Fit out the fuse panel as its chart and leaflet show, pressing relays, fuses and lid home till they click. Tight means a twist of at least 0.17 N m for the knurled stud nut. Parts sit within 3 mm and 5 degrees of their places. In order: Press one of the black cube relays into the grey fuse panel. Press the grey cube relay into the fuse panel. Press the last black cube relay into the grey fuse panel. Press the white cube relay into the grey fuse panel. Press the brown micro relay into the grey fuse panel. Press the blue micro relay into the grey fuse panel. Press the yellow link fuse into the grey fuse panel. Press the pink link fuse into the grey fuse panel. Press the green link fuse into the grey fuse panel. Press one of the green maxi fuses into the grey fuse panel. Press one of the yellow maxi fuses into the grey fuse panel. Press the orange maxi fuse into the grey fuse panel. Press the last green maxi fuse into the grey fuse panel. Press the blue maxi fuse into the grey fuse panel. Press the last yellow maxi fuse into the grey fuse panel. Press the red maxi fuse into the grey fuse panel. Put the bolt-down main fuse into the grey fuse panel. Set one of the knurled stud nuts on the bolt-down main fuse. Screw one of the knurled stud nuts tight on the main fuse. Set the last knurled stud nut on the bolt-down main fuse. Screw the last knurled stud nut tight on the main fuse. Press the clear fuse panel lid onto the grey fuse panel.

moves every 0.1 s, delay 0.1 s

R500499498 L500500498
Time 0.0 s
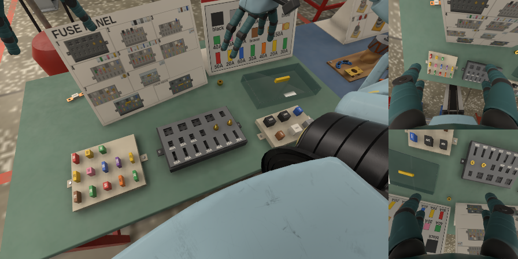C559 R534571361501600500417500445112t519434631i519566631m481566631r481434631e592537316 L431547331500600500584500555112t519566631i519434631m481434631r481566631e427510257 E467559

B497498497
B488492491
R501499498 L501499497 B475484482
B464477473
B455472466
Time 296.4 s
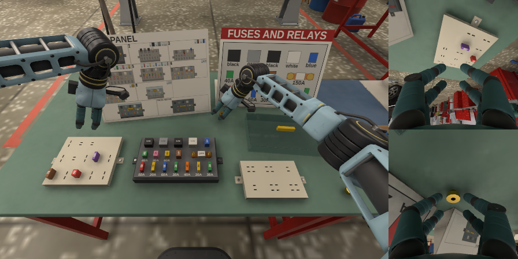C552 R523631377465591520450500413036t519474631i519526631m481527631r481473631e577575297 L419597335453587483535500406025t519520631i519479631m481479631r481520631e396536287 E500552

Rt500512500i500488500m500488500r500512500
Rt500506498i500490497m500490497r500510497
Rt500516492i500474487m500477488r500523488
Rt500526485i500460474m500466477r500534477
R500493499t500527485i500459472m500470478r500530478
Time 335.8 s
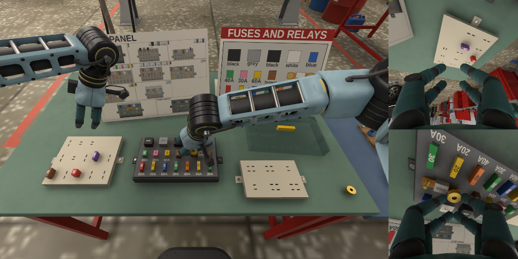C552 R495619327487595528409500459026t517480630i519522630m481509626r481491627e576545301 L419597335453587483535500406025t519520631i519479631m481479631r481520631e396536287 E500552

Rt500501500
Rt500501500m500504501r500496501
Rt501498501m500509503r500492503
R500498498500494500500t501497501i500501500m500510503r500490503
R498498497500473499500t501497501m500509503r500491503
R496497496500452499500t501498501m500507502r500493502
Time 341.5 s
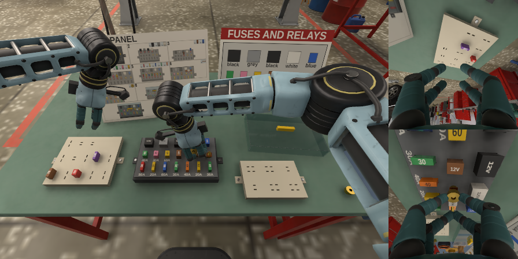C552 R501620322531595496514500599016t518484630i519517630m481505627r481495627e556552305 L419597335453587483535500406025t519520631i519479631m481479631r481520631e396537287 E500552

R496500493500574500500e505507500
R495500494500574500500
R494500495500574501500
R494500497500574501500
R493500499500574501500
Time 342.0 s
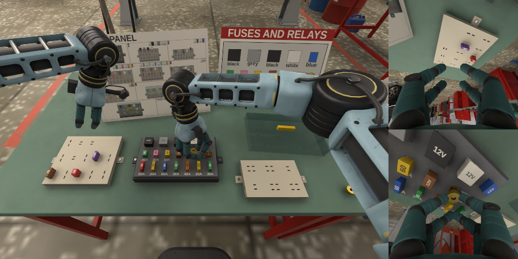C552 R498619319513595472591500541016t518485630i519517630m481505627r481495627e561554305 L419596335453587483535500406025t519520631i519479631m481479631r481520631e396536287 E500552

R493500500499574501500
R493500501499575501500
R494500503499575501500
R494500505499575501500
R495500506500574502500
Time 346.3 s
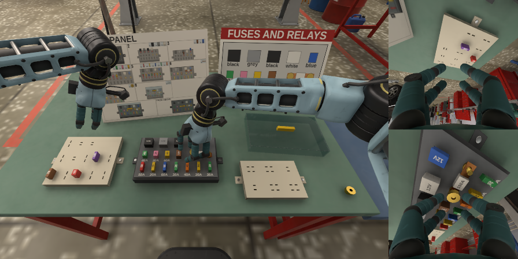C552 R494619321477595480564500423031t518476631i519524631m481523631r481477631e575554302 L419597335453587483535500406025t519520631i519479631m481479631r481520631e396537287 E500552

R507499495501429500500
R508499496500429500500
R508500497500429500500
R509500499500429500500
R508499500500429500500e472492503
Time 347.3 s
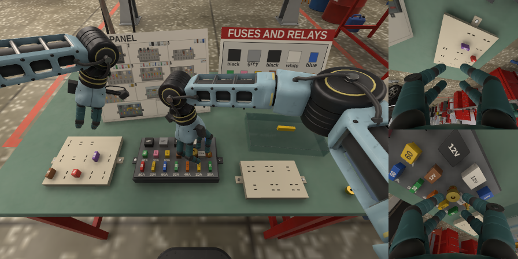C552 R500619321527595486547500588031t518476631i519524631m481523631r481477631e557551304 L419597335453587483535500406025t519520631i519479631m481479631r481520631e396536287 E500552

R502501507500429500500
R501501506500435500500
R501500504500455499500
R501500501500476499500
hold
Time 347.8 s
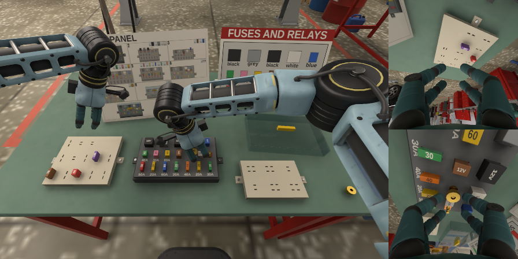C552 R501619324529595511466500594031t518476631i519524631m481523631r481477631e558548304 L419597335453587483535500406025t519520631i519479631m481479631r481520631e396536287 E500552

hold
hold
R500499499
R500498499
hold
hold
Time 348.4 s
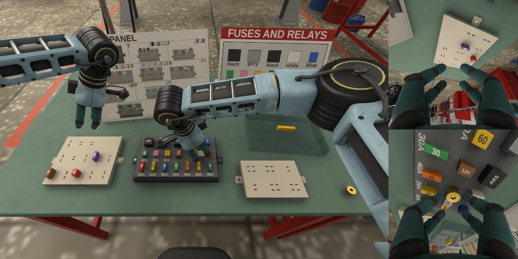C552 R501619324529595512462500592031t518476631i519524631m481523631r481477631e558548304 L419597335453587483535500406025t519520631i519479631m481479631r481520631e396536287 E500552

hold
Rt500506500i500494500m500494500r500506500
Rt500504499i500496499m500495499r500505499
Rt500513495i500481493m500481493r500519493
Rt500505500i500496500m500495500r500505500
Rt500498501i500502501r500502501
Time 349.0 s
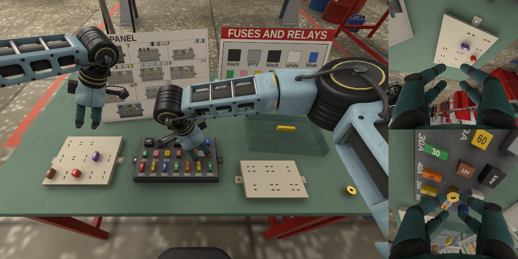C552 R501619324529595512462500592019t518482630i519518630m481511628r481489628e558548304 L419597335453587483535500406025t519520631i519479631m481479631r481520631e396536287 E500552

Rt500500501i500498500m500502502r500498502
Rt500512494i500479491m500484492r500517492
Rt500524488i500465480m500468480r500532480
R501500498500503500500t500527485i500461474m500466475r500534475
R501499496500521501500t500525486m500472479r500528479
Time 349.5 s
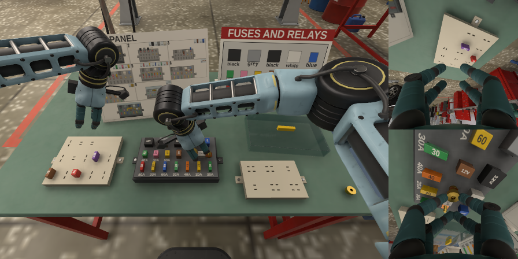C552 R501619324529595512462500593016t518484629i519516630m481505626r481495627e558548304 L419597335453587483535500406025t519520631i519479631m481479631r481520631e396536287 E500552

R501499494500542501500t500526486i500460474m500471479r500529479
R500499492500559501500
R499499491500566500500
R498500491500569500500
R497500492500570500500
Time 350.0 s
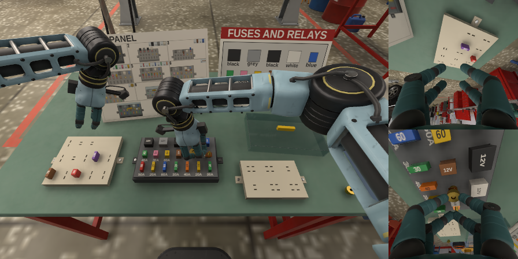C552 R500619321529595490533500595016t518485629i519517630m481505627r481495627e556552304 L419597335453587483535500406025t519520631i519479631m481479631r481520631e396536287 E500552

R496500493500570500500
R495500494500570500500
R493500495500570500500e517505499
R493500496500570500500t501525487i500459472e523503498
R493500498500570501500e527500497
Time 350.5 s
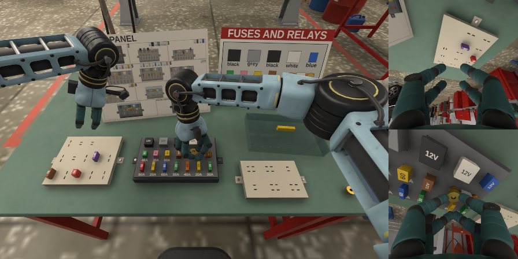C552 R497620319506595470598500518016t518485629i519517630m481505627r481495627e562555304 L419597335453587483535500406025t519520631i519479631m481479631r481520631e396536287 E500552

R493500500500570501500e529503496
R493500502499570501500e529502495
R493500503499570501500e529499494
R495500504499570501500
R496500505500570501500
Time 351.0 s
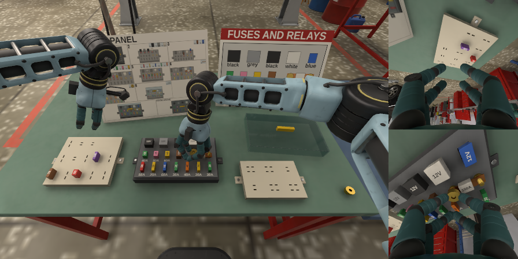C552 R494620320478595479571500429016t519485629i519517630m481505627r481495627e574555302 L419597335453587483535500406025t519520631i519479631m481479631r481520631e396537287 E500552

R497500506500569501500
R498500506499569501500
R500499507499569501500
R501499507499570501500
R503500506499570501500
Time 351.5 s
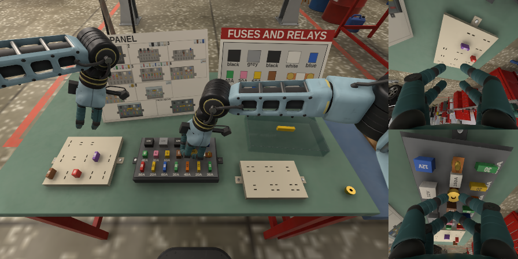C552 R493620323470595503493501400016t519485629i519517630m481505627r481495627e581550300 L419597335453587483535500406025t519520631i519479631m481479631r481520631e396537287 E500552

R503500505500567501500t500524488
R503503504499549501500i500468479m500472480r500528480
Ri500467478m500472479r500529479
R501503501499512501500
R501503500500505500500
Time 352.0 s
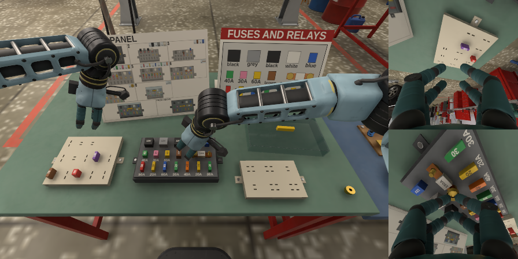C552 R493619326476595520437500422006t517488628i519510628m481505627r481495627e580547301 L419597335453587483535500406025t519520631i519479631m481479631r481520631e396537288 E500552

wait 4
Rt501519490i500470481m500475482r500525482
Rt501508497i500485493m500490494r500510494
Rt501494502i500505502m500511503r500489503
Rt501488503i500513503m500518504r500482504
Rt501486503i500515503m500517504
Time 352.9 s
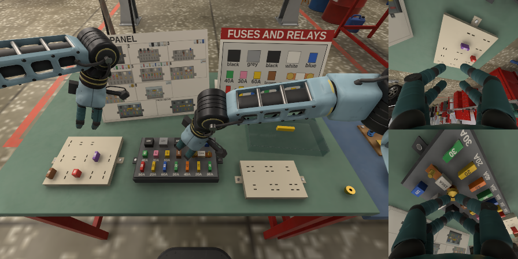C552 R494619325476595520436500423007t517488628i519511628m481508628r481492628e580547301 L419597335453587483535500406025t519520631i519479631m481479631r481520631e396537288 E500552

Rt501485503i500518503r500488502
Rt502485503i500511502
Rt502496501i500502500
Rt501502500i500498500
Rt500504500
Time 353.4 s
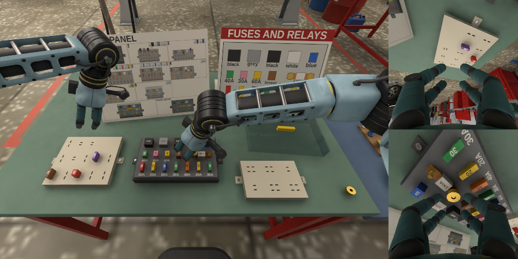C552 R494620325477595520435500424038t519472632i519526631m481523631r481477631e579548300 L419597335453587483535500406025t519520631i519479631m481479631r481520631e396537287 E500552

R500498498500490500500t499504499i500498500
R499497497500472500500
R498497496500455500500t500501500
R498497494500445500500
R499499493500441500500
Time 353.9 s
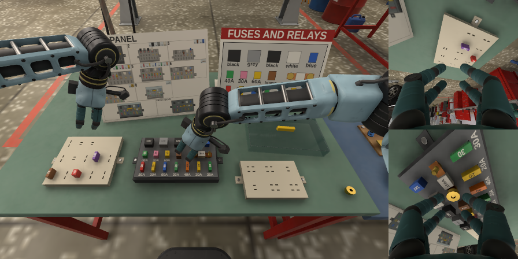C552 R493619324472595512461500408031t518476631i519524631m481523631r481476631e581549300 L419597335453587483535500406025t519520631i519479631m481479631r481520631e396537287 E500552

R500501492500439500500
R500502492500439501500e491511504
R501503493500438501500
R502503494500449501500
R502502495500466501500
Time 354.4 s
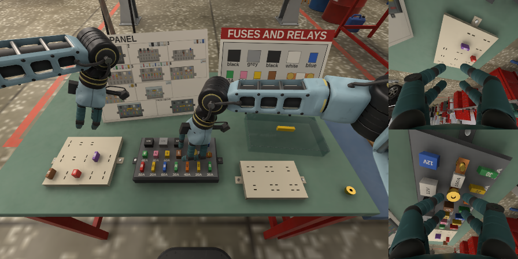C552 R493620321472595487542500409031t519476631i519524631m481523631r481476631e578553301 L419597335453587483535500406025t519520631i519479631m481479631r481520631e396537287 E500552

hold
R501500498501494500500
hold
hold
Rt500506500i500494500m500494500r500506500
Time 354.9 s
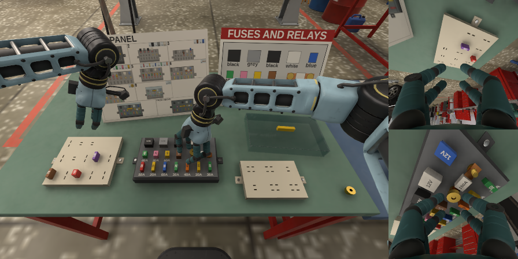C552 R493620320475595481560500420031t519476631i519524631m481523631r481476631e577554301 L419597335453587483535500406025t519520631i519479631m481479631r481520631e396537287 E500552

Rt500504499i500495499m500495499r500504499
Rt500513495i500481493m500481493r500519493
Rt500505500i500500501m500495500r500504500
Rt500498501i500502501r500502501
Ri500502501m500502503r500498503
